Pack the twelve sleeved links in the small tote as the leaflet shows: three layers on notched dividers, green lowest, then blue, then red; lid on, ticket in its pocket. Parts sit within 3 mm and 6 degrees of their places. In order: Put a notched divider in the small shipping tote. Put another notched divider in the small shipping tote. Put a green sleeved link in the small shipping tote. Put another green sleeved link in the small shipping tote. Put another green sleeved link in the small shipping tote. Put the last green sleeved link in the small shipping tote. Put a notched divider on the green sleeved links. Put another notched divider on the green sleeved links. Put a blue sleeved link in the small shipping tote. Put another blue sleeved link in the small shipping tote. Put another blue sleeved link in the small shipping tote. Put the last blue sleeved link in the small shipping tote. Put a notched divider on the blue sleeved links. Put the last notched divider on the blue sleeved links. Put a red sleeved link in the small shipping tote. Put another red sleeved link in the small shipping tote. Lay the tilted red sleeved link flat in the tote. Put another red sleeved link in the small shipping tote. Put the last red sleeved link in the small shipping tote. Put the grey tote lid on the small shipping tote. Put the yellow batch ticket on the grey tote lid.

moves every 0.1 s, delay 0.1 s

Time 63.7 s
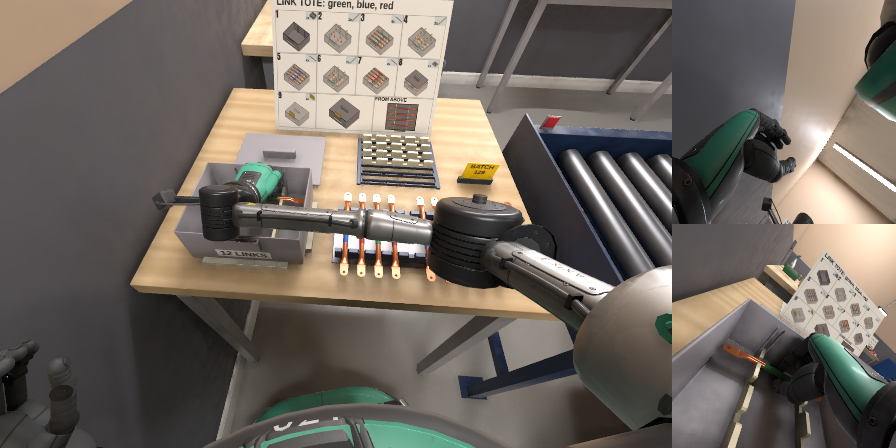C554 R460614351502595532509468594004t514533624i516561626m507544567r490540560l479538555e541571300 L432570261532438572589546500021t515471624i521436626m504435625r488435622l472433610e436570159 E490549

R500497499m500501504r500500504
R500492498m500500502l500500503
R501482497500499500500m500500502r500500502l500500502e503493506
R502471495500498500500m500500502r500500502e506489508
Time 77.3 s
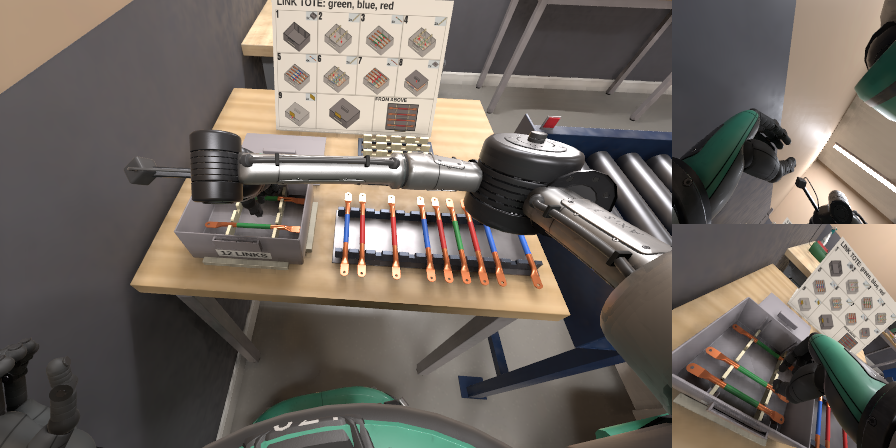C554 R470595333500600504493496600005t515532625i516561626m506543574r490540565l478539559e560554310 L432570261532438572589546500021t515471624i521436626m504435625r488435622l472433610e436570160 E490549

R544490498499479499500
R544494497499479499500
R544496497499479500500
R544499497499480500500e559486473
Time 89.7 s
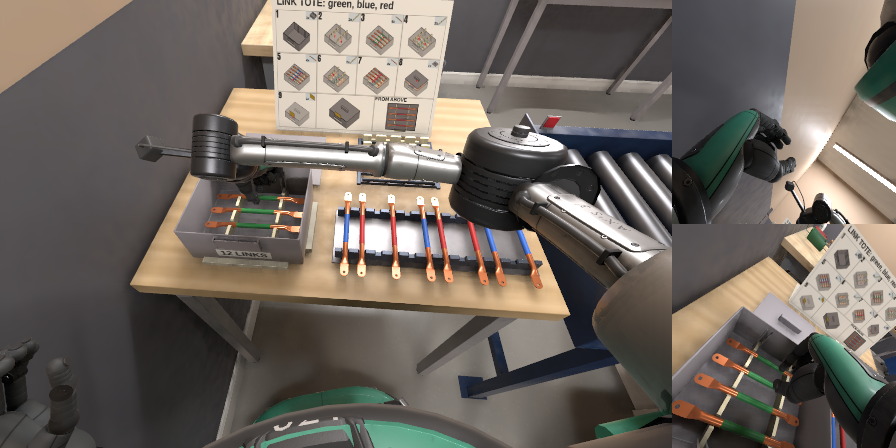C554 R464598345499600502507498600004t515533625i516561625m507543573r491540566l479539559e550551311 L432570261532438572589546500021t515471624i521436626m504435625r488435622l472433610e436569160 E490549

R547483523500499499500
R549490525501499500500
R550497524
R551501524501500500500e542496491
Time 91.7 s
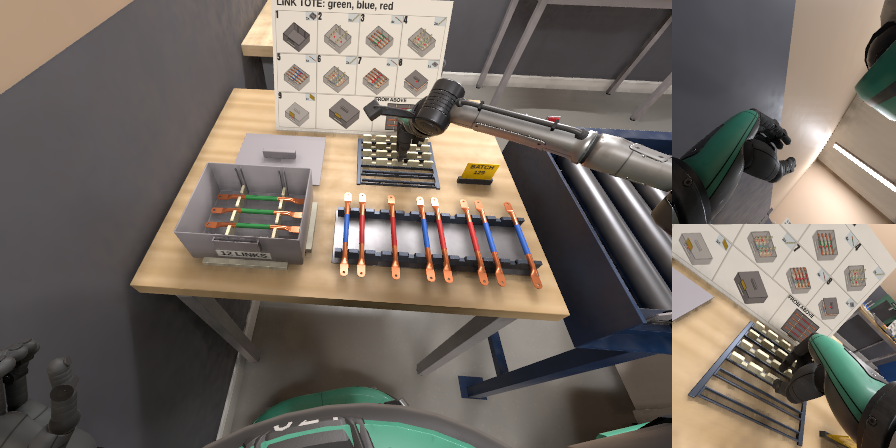C554 R536608384499600507504493600004t515533625i516561625m507543574r491540566l479539559e597549297 L432570261532438572589546500021t515471624i521436626m504435625r488435622l472433610e436570160 E490549

hold
R500504500501500499500
R500509501
R499513501
R500513501
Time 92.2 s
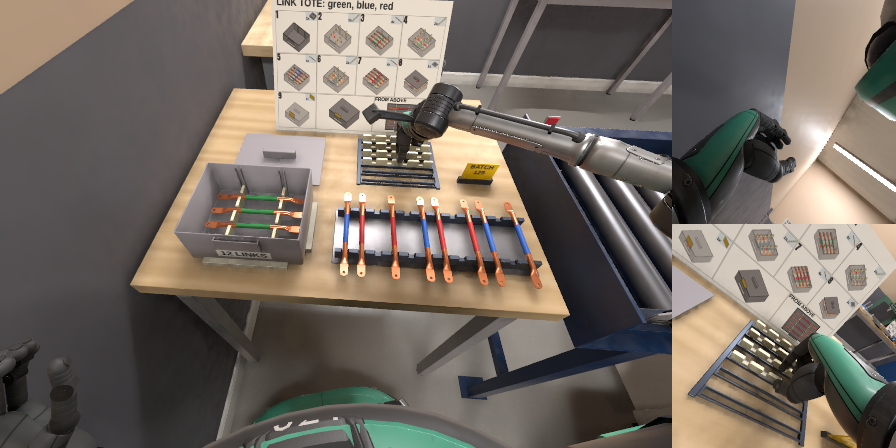C554 R536610384500600508504492600004t515533625i516561625m507543574r491540566l479539559e597549297 L432570261532438572589546500021t515471624i521436626m504435625r488435622l472433610e436570160 E490549

R500511500
R500507500
hold
hold
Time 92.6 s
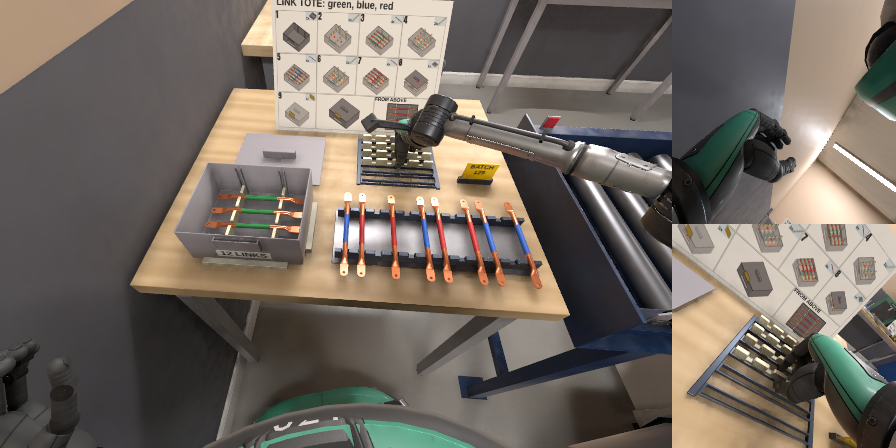C554 R536614384500600508504492600004t515533625i516561625m507543574r491540566l479539559e596551297 L432570261532438572589546500021t515471624i521436626m504435625r488435622l472433610e436570159 E490549

hold
Rt500506500i500495500
hold
Rt500506500i500495500
Rt501506500i501494500
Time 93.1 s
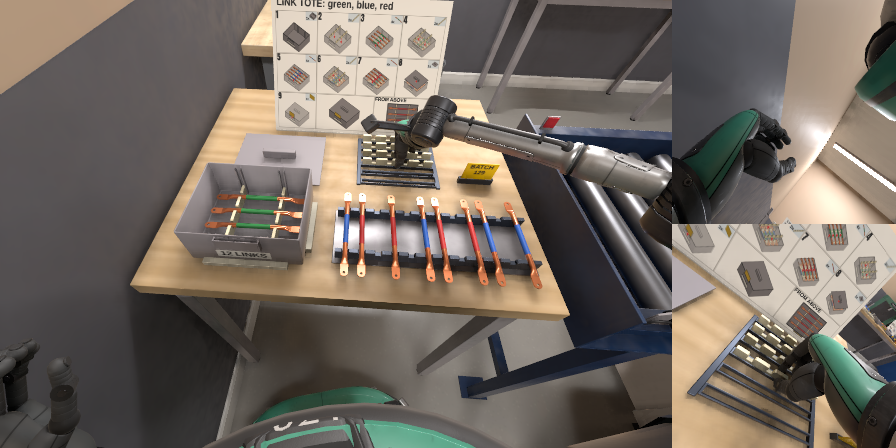C554 R536614384500600508504492600000t515537625i516557626m507543574r491540566l479539559e596551297 L432570261532438572589546500021t515471624i521436626m504435625r488435622l472433610e436570160 E490549

Rt500502499i500498499
Rt501506498i501494498m500500499l500501500
Rt501510496i502490496m500500497r500500497l500501498
Ri502490496l501500497
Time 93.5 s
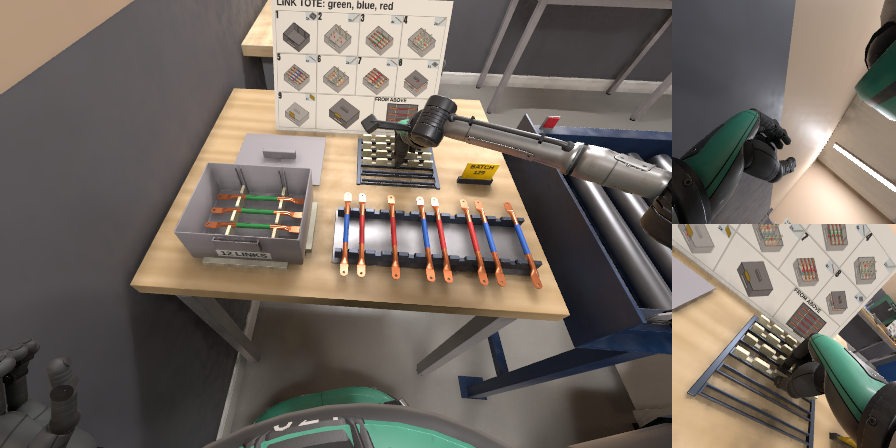C554 R536614384500600508504492600000t515539625i516556626m507543574r491540565l479539559e596551297 L432570261532438572589546500021t515471624i521436626m504435625r488435622l472433610e436570160 E490549

R500497500t501510496i502489496m500500497l501500497
R500491500m500500497r500500497l501501498
R500489500m500500497l500500498
Rt501510497m500500497r499500497l500500498
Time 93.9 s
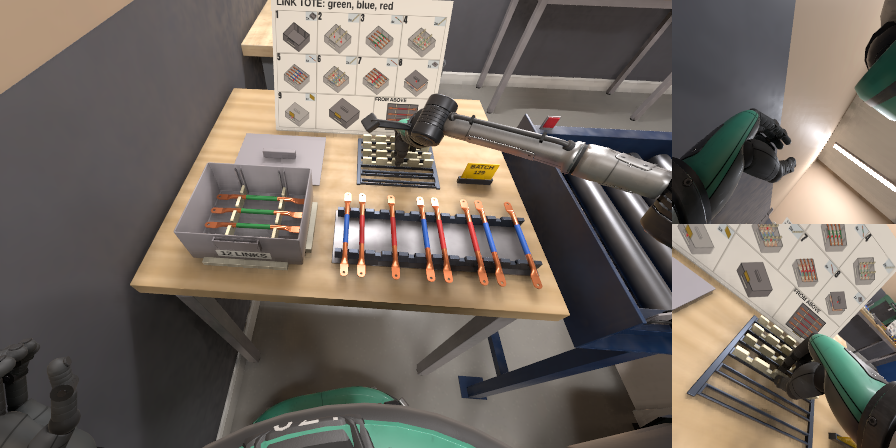C554 R536612384500600508504492600000t515539624i516555625m507543570r491540562l479540556e596550297 L432570261532438572589546500021t515471624i521436626m504435625r488435622l472433610e436570160 E490549

hold
R500499500m500500497r500500497l500501498
hold
hold
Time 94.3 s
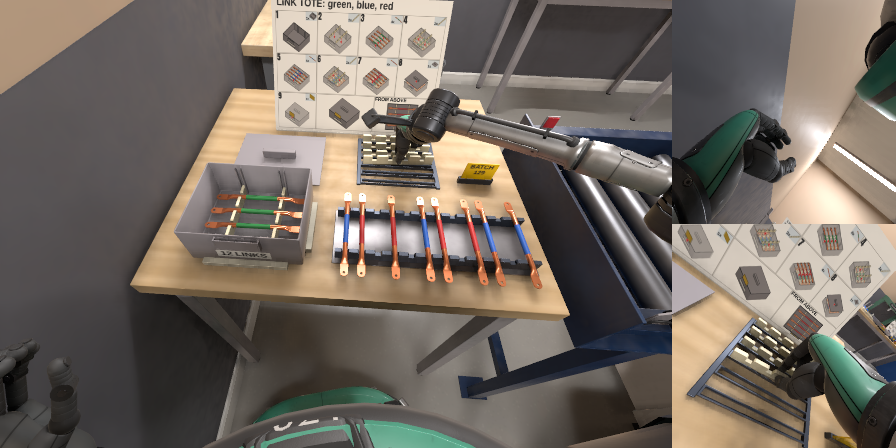C554 R536611384500600508504492600000t515539624i517555625m507544567r490540559l479540554e596550297 L432570261532438572589546500021t515471624i521436626m504435625r488435622l472433610e436570160 E490549

Rm500500497r500501498l500501498
Rl501499501
Rl501499501
hold
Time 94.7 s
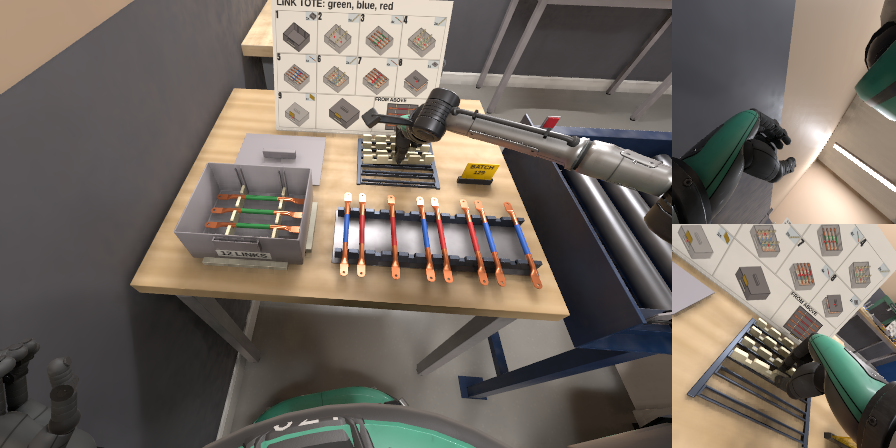C554 R536611384500600508504492600000t515539624i517555625m507544563r490541557l479540552e597550297 L432570261532438572589546500021t515471624i521436626m504435625r488435622l472433610e436570160 E490549

Rl501499501
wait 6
R499495500
R497489499500499500500
R492480495501496500500
R487475490500492499500
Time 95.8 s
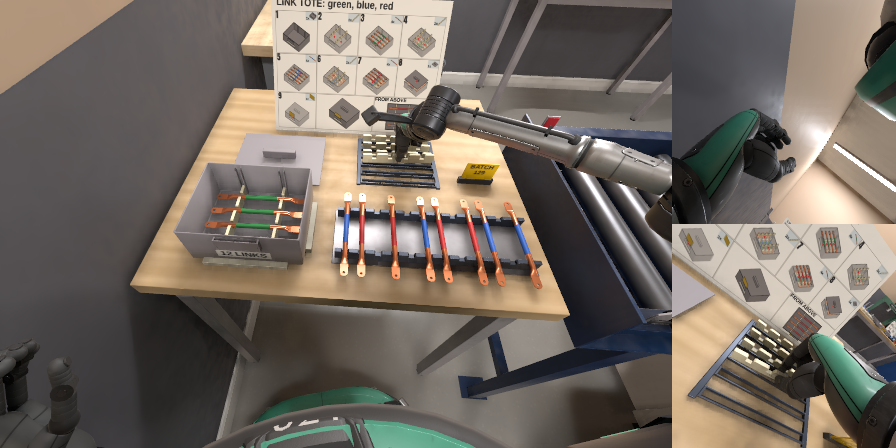C554 R535609384500600508503492600000t515539624i517555625m507544563r491541557l479539553e597549297 L432570261532438572589546500021t515471624i521436626m504435625r488435622l472433610e436570160 E490549

R480473485500486499500e506488499
R474475482500482500500e505488500
R470479480500481500500
R470482480500481499500
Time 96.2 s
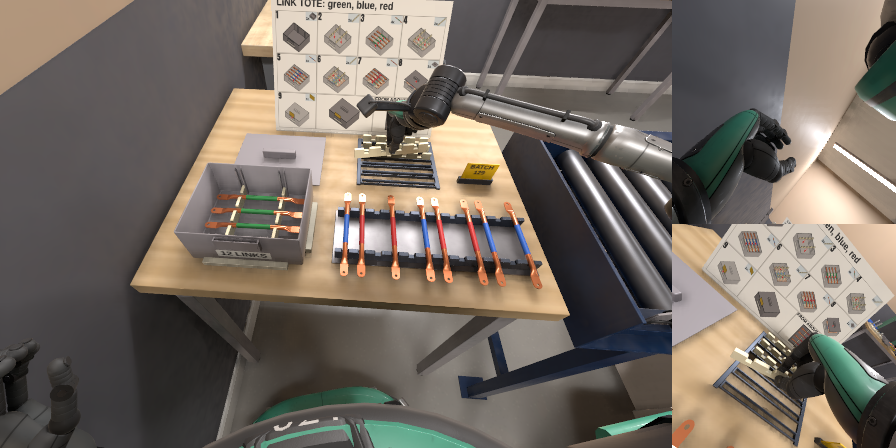C554 R528599378499600509487491599000t515539624i517555625m507544563r491541557l479539553e599546297 L432570261532438572589546500021t515471624i521436626m504435625r488435622l472433610e436570160 E490549

R470484480501480499500
R470487480501480500500
R470489479500480500500
R469489479500480500500
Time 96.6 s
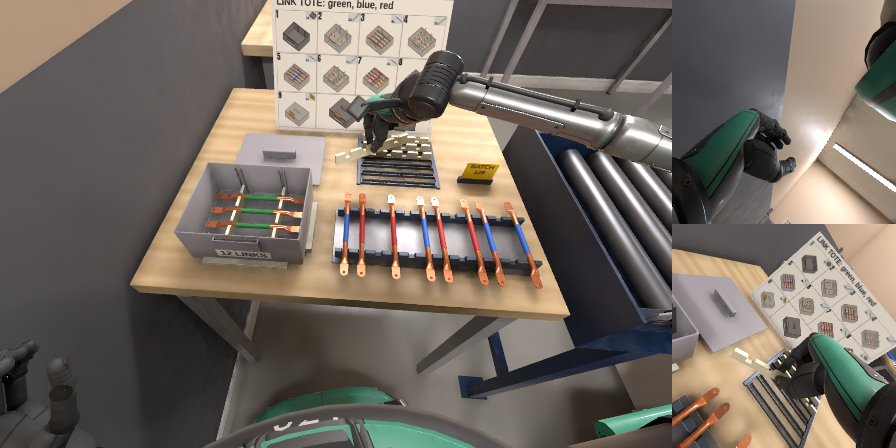C554 R515592369498599510458490590000t515539624i517555625m507544563r491541557l479539553e599544297 L432570261532438572589546500021t515471624i521436626m504435625r488435622l472433610e436570159 E490549

R470490480500480500500
R470491480500480500500e494495506
R470492480500480500500e491494508
R470492479500481499500
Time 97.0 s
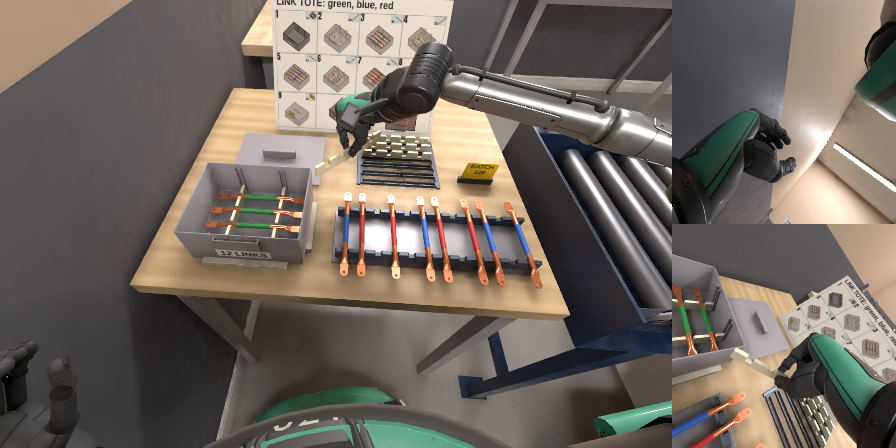C554 R504589362496599509437490577000t515539624i517555625m507544563r491541557l479539553e597543299 L432570261532438572589546500021t515471624i521436626m504435625r488435622l472433610e436570159 E490549

R470493479500481499500
R470493479500480500500
R470494480500480500500
R470495480501480500500
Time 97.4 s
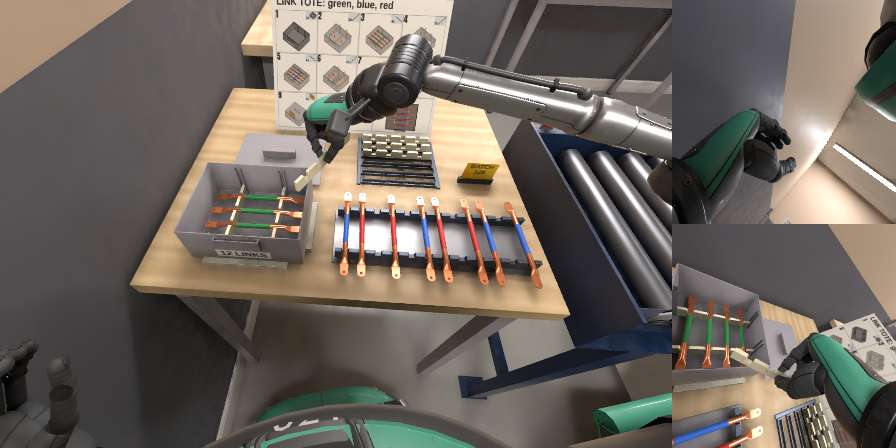C554 R492586353494600508419491557000t515539624i517555625m507544563r491541557l479539553e593542302 L432570261532438572589546500021t515471624i521436626m504435625r488435622l472433610e436570159 E490549

R470496480501480500500
R470497480500481500500
R472500481500482500500
R474504483500483500500
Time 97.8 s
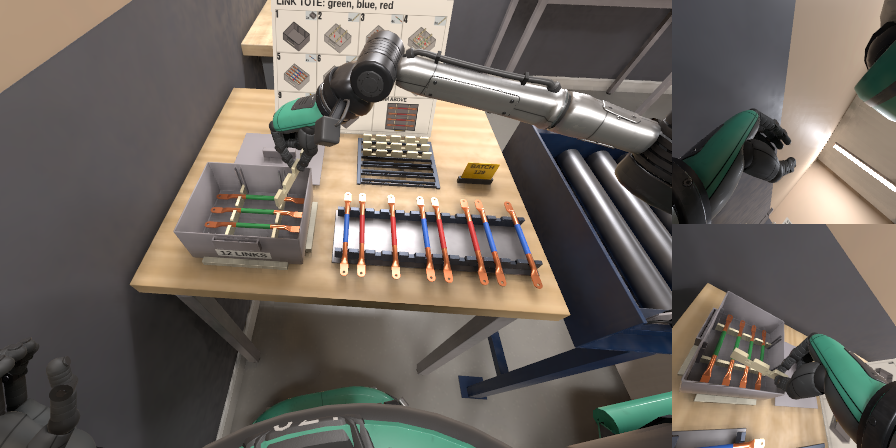C554 R479584344493599507405491530000t515539624i517555625m507544563r491541557l479539553e584543307 L432570261532438572589546500021t515471624i521436626m504435625r488435622l472433610e436570159 E490549

R479508486500486500500e485503506
R484510489500489500500
R491510493500494500500
R496509497500497500500
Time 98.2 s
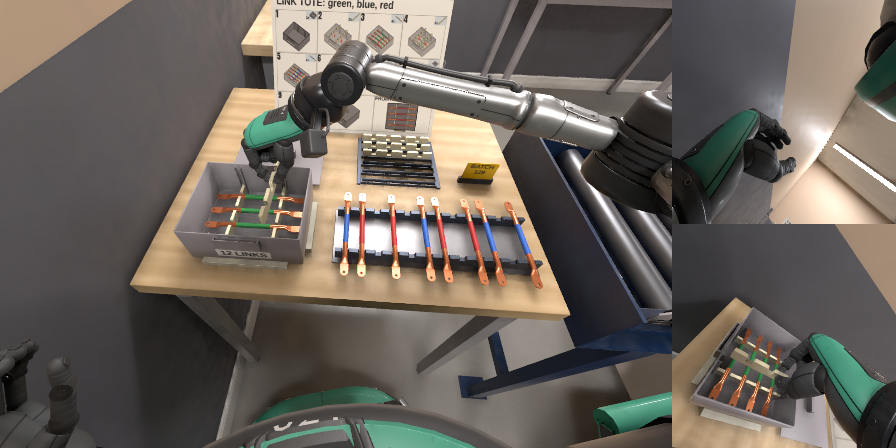C554 R471588338492599506401491512000t515539624i517555625m507544563r491541557l479539553e578544308 L432570261532438572589546500021t515471624i521436626m504435625r488435622l472433610e436569159 E490549

R499505500
R500502500
hold
hold
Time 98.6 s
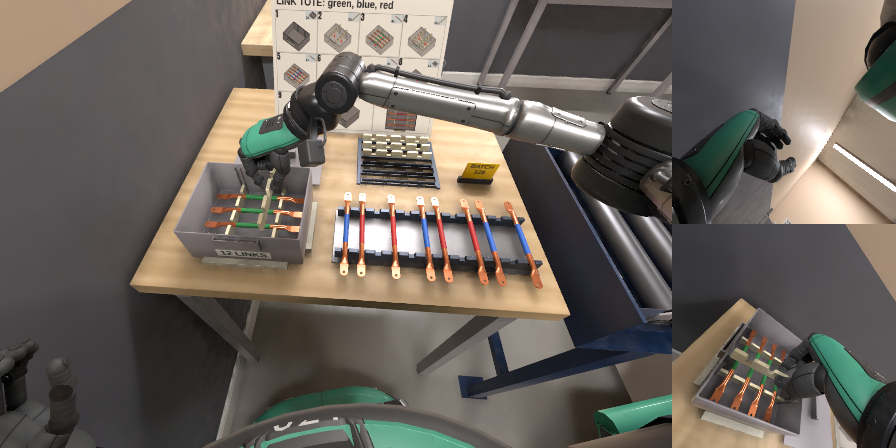C554 R470590338491599506401491510000t515539624i517555625m507544563r491541557l479539553e578545308 L432570261532438572589546500021t515471624i521436626m504435625r488435622l472433610e436569159 E490549

R500502499500500499500
R501505499
R501507499500501499500
R501507499
R500505499498501500500
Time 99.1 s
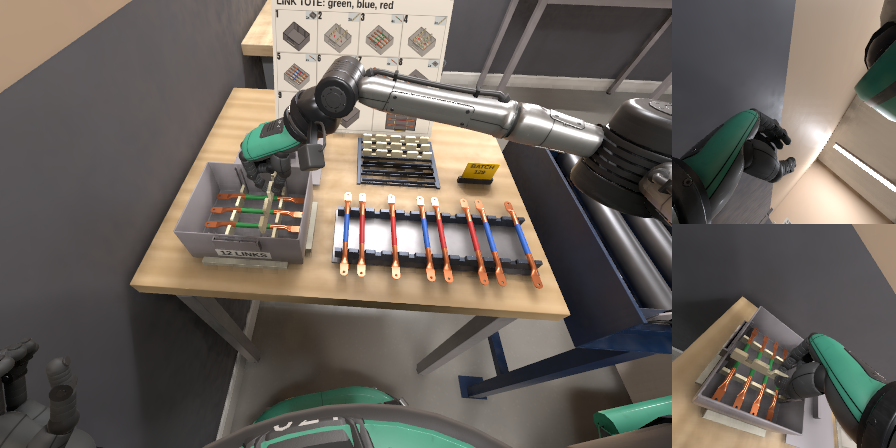C554 R471592337493600506401492511000t515539624i517555625m507544563r491541557l479539553e578546308 L432570261532438572589546500021t515471624i521436626m504435625r488435622l472433610e436569159 E490549

R500504499497500500500
R499504500496500500500
R500504501496500500500
R500504501
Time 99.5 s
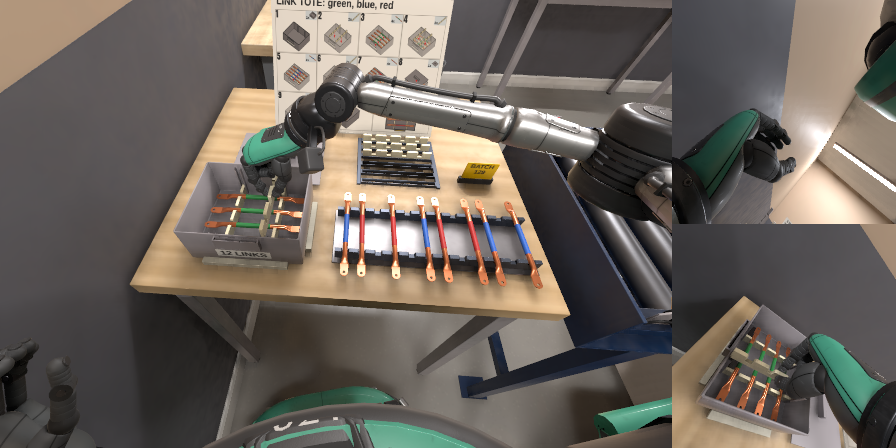C554 R471593337493600502401493512000t515539624i517555625m507544563r491541557l479539553e577547308 L432570261532438572589546500021t515471624i521436626m504435625r488435622l472433610e436569159 E490549

R500504500
R500505500
R500506500
R500509500
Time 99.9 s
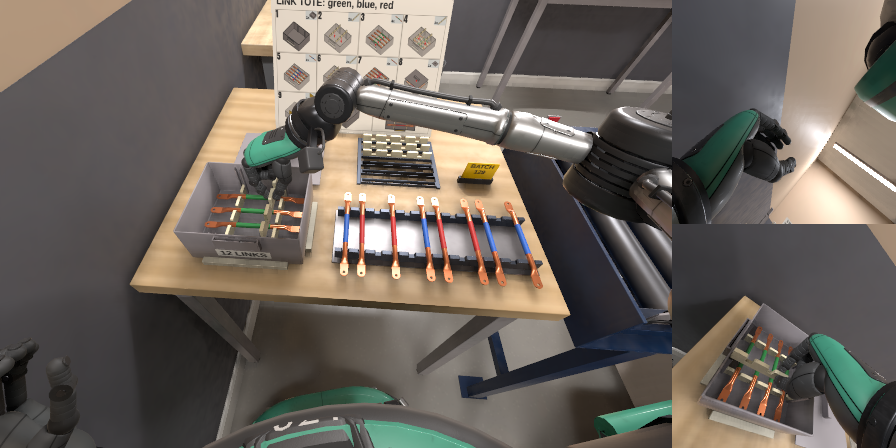C554 R471595337493600500401493512000t515539624i517555625m507544563r491541557l479539553e577548308 L432570261532438572589546500021t515471624i521436626m504435625r488435622l472433610e436569159 E490549

R500513500
R500517500
R500519500
R500518500
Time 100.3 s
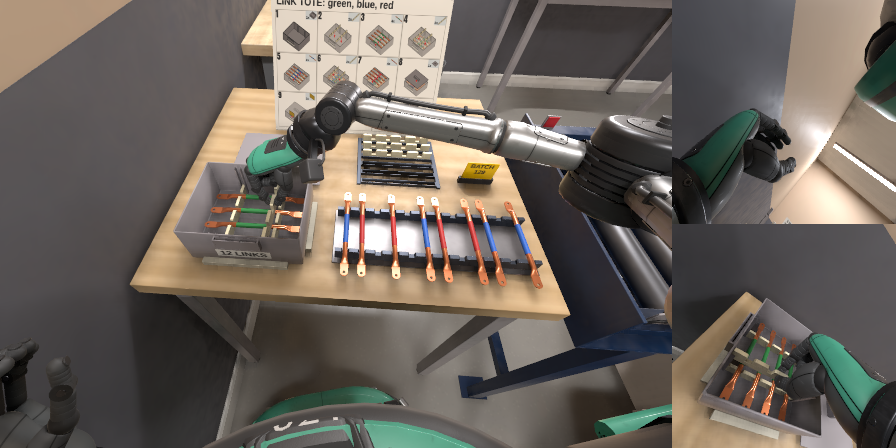C554 R471601337493600500401493512000t515539624i517555625m507544563r491541557l479539553e576551307 L432570261532438572589546500021t515471624i521436626m504435625r488435622l472433610e436569159 E490549

R500514501
R500510500
R500506500
hold
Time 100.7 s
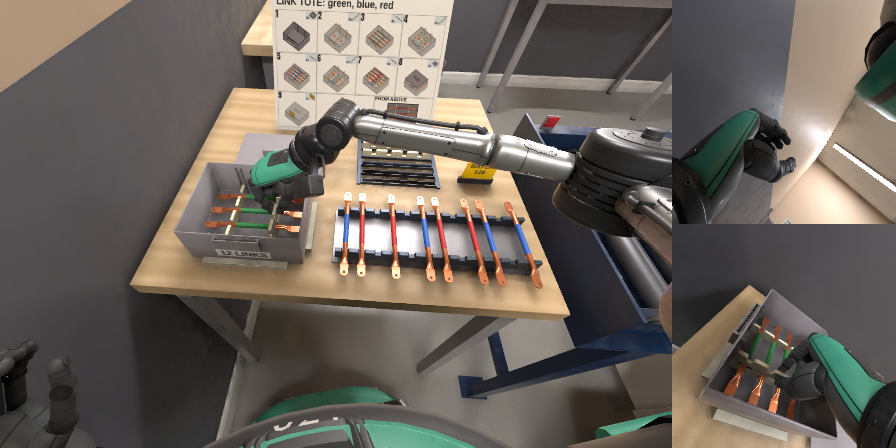C554 R470606337493600500401493512000t515539624i517555625m507544563r491541557l479539553e576553307 L432570261532438572589546500021t515471624i521436626m504435625r488435622l472433610e436569159 E490549

hold
hold
R500500500499499500500t501505498i501495498
Rt501500500i500499500
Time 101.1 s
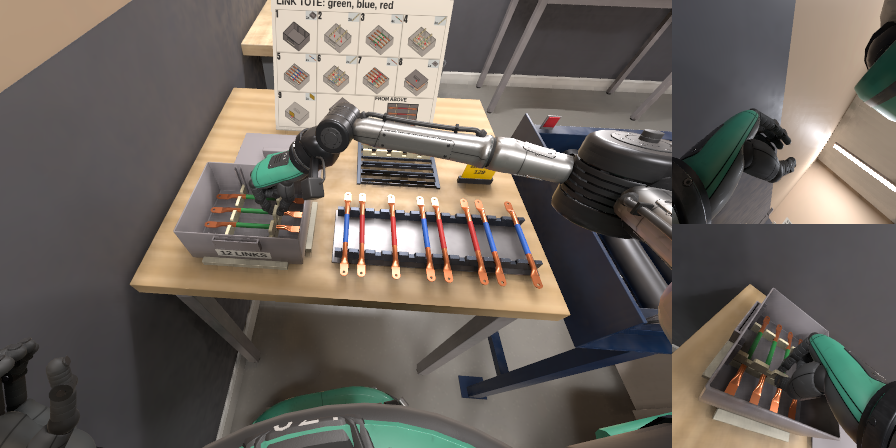C554 R470607337493600500401493512000t515539624i517555625m507544563r491541557l479539553e576553307 L432570261532438572589546500021t515471624i521436626m504435625r488435622l472433610e436569159 E490549

R500500500500500500500t500499500i500501500
Rt500498500i500502500
Rt500498500i500502500
Rt500497500i500503500
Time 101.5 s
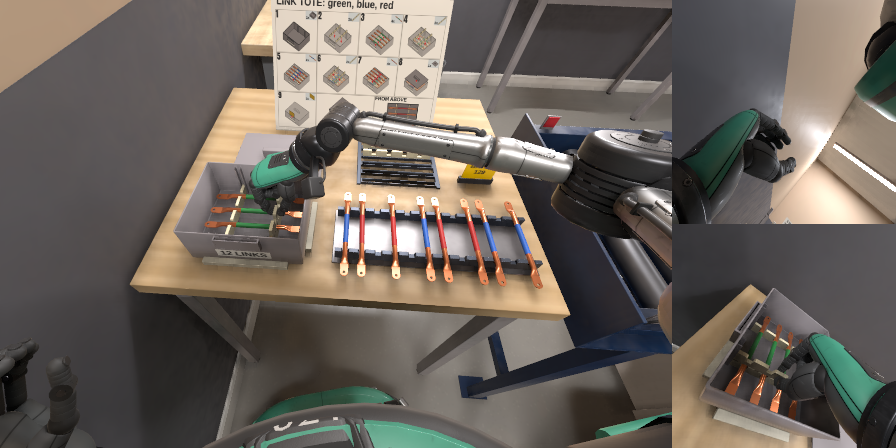C554 R470607337493600500401493512000t515537624i517557625m507544563r491541557l479539553e576553307 L432570261532438572589546500021t515471624i521436626m504435625r488435622l472433610e436569159 E490549

Rt500497500i499504500
Rt500497500i499503500m500500505r500499504l500500503
Rm500500504
Rm500500508r500500507
